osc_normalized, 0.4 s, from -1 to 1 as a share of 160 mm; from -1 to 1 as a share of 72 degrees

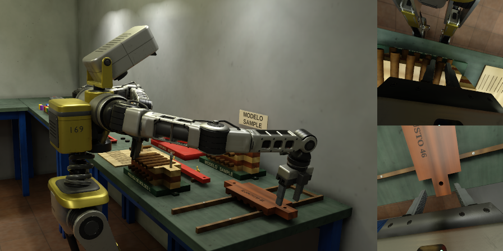R 490 -513 937, 0 20 -98, 100 0 0, 68. L 210 74 967, -19 1 -98, 0 100 1, 24. Base. Camera -403 -1316 1400, 52 83 -19, 85 -53 3

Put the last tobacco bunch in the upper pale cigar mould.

[0.000, 0.000, 0.000, 0.000, 0.000, 0.000, -0.23, 0.030, 0.172, 0.229, 0.000, 0.000, 0.000, 0.56, 0.000, 0.000, 0.000]
